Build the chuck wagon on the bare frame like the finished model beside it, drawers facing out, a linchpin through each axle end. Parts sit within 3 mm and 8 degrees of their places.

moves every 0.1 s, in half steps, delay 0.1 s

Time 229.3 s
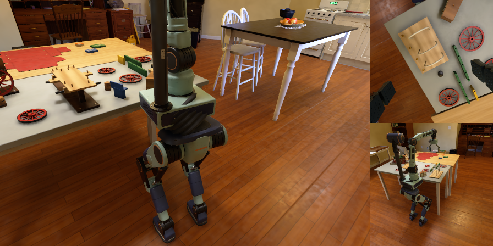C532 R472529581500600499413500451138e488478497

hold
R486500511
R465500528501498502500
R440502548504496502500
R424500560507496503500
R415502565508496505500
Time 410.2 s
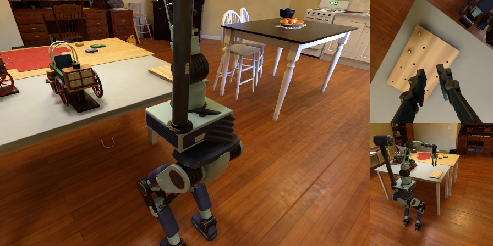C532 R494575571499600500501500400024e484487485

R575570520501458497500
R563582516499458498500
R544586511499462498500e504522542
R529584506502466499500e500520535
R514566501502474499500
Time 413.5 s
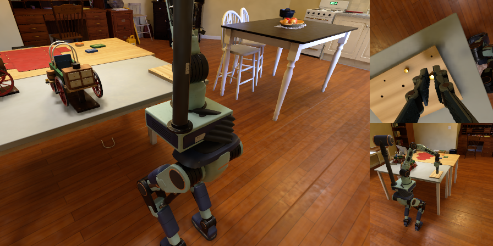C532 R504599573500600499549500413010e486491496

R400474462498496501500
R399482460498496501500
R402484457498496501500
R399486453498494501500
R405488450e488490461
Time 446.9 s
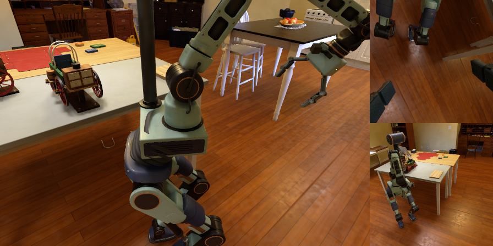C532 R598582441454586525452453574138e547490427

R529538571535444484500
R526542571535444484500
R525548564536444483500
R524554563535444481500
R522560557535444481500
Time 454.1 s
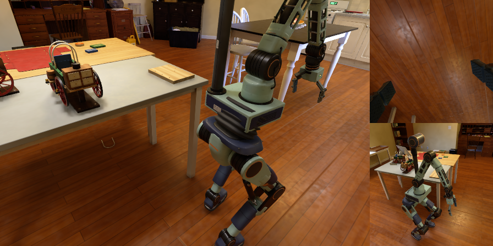C532 R674630535522597515444500583138e617489495

B556512537
B552511535
B547510532
B541508527
B536507523
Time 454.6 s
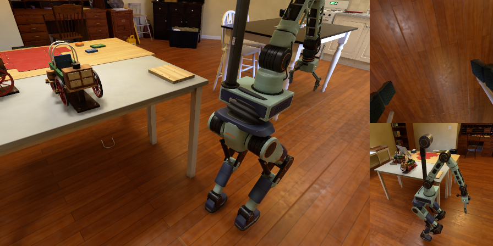C532 R684630570519597517433500574138e634489524

B529506519
B521504515
B514503510
B507501504
B504501504
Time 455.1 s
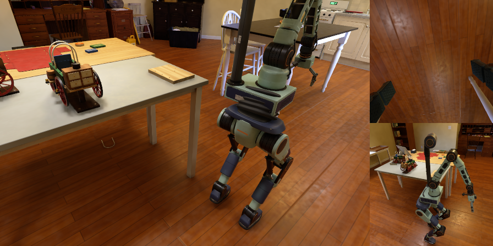C532 R687630586518597518429500570138e640489539

B509501510
B518503519
B527505528
B535507537
B543508545
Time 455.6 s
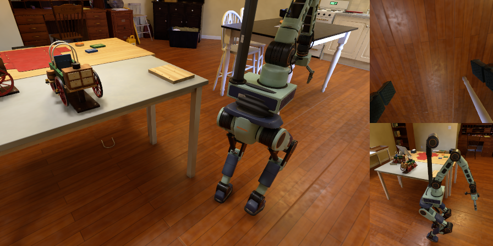C532 R686630599517597520424500565138e642488547

B549510552
B555511559
B559513565
B562514567
B566515572
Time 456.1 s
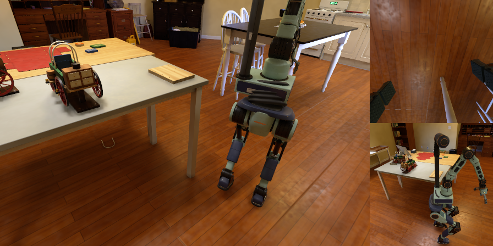C532 R678630640512597523412500547138e646489578

B568515573
B566515572
B568516574
B565515571
B562514568
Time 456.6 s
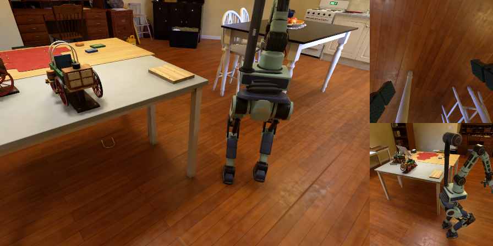C532 R655630689506597525402500521138e641489620

B558512562
B554511558
B548510553
B542509546
B535507538
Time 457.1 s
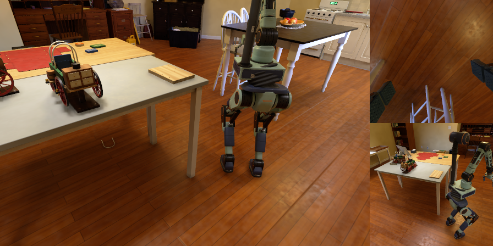C532 R626630722500597526400500498138e628489653

B528505529
B519503520
B510502511
B504500505
B506498506
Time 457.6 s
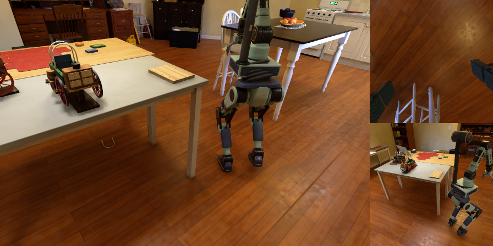C532 R614630733498597526401500490138e620489666

B513497513
B522496522
B530495531
B538494538
B544493543
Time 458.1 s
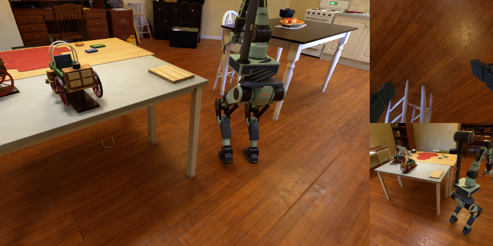C532 R608630740496597526401500484138e618488675

B550493550
B555492556
B559492560
B563491563
B567491567
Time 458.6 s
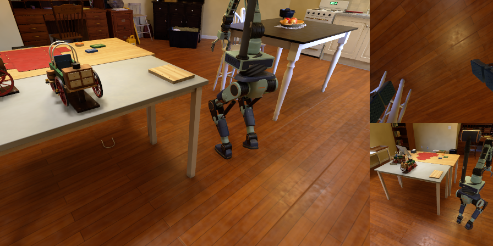C532 R584630762491597524406500465138e606489700

B568491568
B570491571
B571491572
B570491571
B568491569
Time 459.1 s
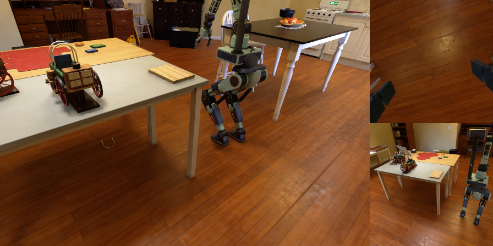C532 R541630786484597521420500439138e583489730

B566491567
B562492563
B559492560
B554492555
B548493549
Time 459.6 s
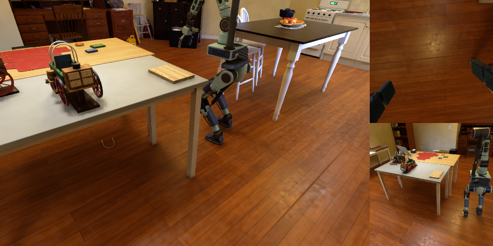C532 R501630795480597516438500422138e555489751

B542494543
B536494537
B529495530
B521496522
B515497514
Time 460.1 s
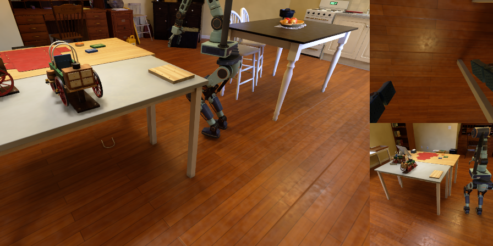C532 R477630796478597513449500414138e535489761

B507499506
B502499503
B501497505
B503493509
B505490514
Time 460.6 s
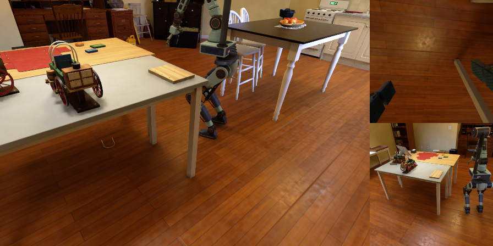C532 R474630795477597513451500413138e531489763

B507487520
B508485524
B510482528
B511480531
B513477535
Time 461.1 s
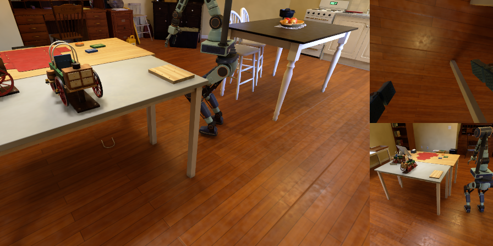C532 R469630795476597511460500409138e530489767

B514475538
B515473542
B516472545
B517470547
B518468551
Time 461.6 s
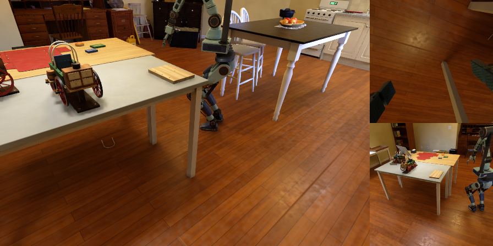C532 R460630794475597507475500403138e525489776

B519466553
B520465554
B521464557
B521463558
B521463558
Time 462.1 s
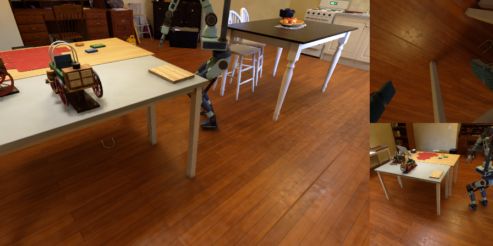C532 R450630791474597501495500400138e517489786

B522462560
B522462561
B522463559
B522463559
B521463558
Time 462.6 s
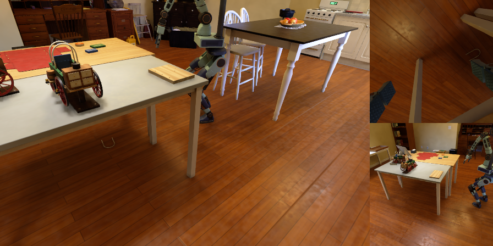C532 R439630785474597495518500402138e506489795

B521463557
B521463557
B520466554
B519467552
B518467551
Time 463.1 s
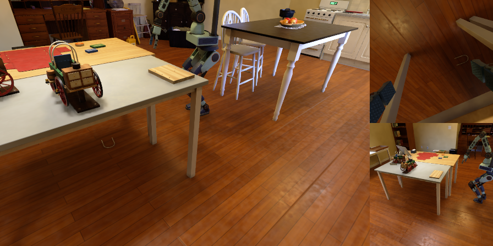C532 R431630777476597490539500408138e493489801

B517469548
B516471546
B515473543
B514475539
B513478535
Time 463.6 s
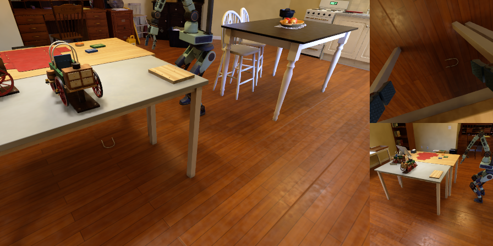C532 R426630769478597486554500416138e483489804

B511480531
B509483526
B508485523
B506488518
B505490515
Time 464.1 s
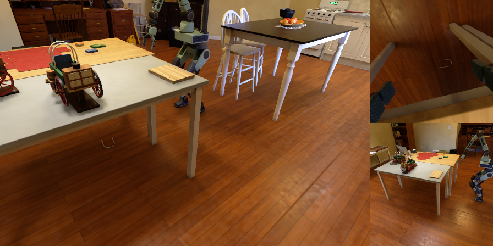C532 R423630764480597484563500422138e475489805

B503494510
B502497505
hold
hold
hold
hold
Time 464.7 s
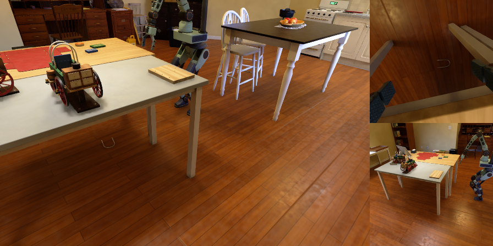C532 R422630763480597483565500424138e473489805

R500504500
R500512500e500512500
R500522500e501524502
R500530500e503532501
R500538500e500538500
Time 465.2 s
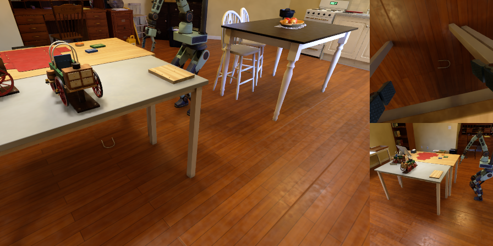C532 R422634763480597483565500424138e473491805

R500546500e496544498
R500552500e494546494
R500548500e495544496
R500542500e500542500
R500538500e501540502
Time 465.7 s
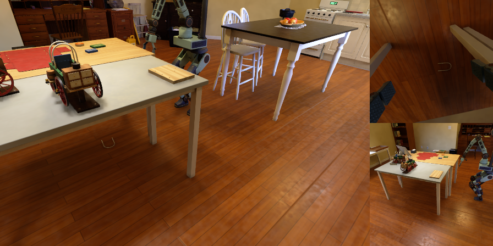C532 R422646763480597483565500424138e472503804

R500540500e500540500
R500538500e500540500
R500540500e500540500
R500538500e501540502
R500542500e500542500
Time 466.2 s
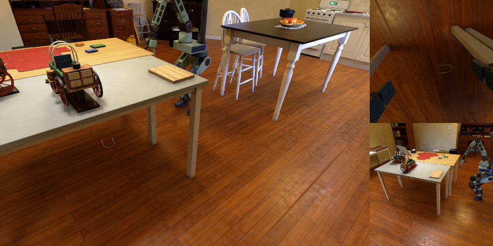C532 R422658763480597483565500424138e472514804

R500540500e501542502
R500542500e500542500
R500540500e499540498
R500542500e499540498
R500536500e501538502
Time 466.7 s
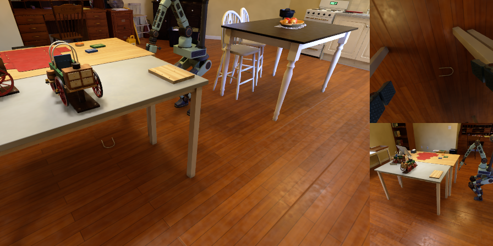C532 R422669763480597483565500424138e472525804

R500536500e501538502
R500538500e500540500
R500540500e500540500
R500542500e500542500
R500538500e501540502
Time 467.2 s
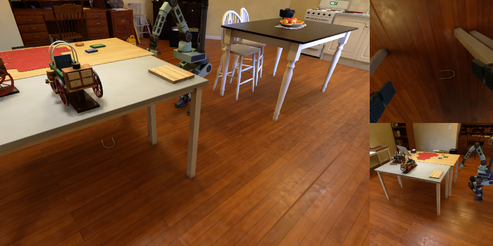C532 R422680763480597483565500424138e472536804

R500540500e500540500
R500538500e500540500
R500538500e502540499
R500532500e505536504
R500526500e506532506
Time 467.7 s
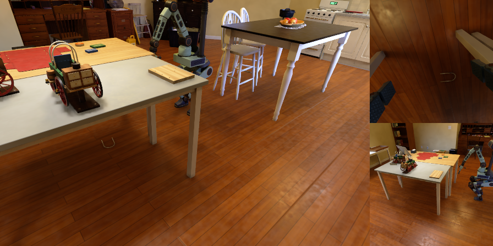C532 R422690763480597483565500424138e472547805

R500514500e505520504
hold
R500502500
hold
hold
